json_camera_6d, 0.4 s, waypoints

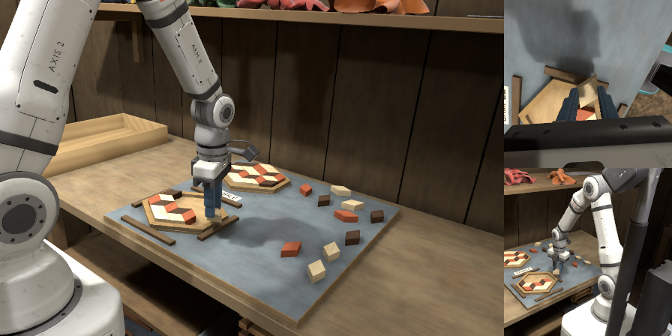R -87 89 871, -3 93 38, -27 35 -90, 29. Base. Camera 495, 4 -93 -37
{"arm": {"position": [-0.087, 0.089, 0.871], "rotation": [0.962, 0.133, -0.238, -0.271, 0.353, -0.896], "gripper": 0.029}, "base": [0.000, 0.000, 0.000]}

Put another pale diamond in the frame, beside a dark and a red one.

{"arm": {"position": [-0.148, 0.062, 0.937], "rotation": [0.987, 0.096, -0.131, -0.157, 0.373, -0.914], "gripper": 0.000}, "base": [0.000, 0.000, 0.000]}
